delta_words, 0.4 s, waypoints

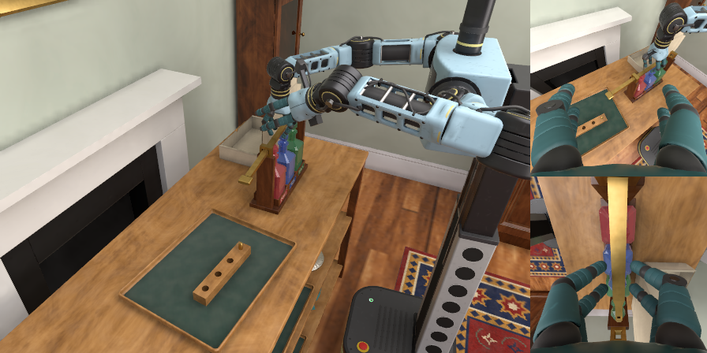R 65 675 1228, 3 100 7, -92 0 39, 30, tips 19 -23 131, 19 23 131, -19 23 131, -19 -23 131. L 62 435 877, -40 59 70, 86 -2 51, 112, tips 19 66 131, 19 -66 131, -19 -66 131, -19 66 131. Base. Camera 937, 1 58 82, 100 -2 0

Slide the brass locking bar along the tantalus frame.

R down 1 away 2 tipaway 0 close 9t500504500i500495500m500495500r500505500 L right 1 away 1 tipaway 0 B500499500
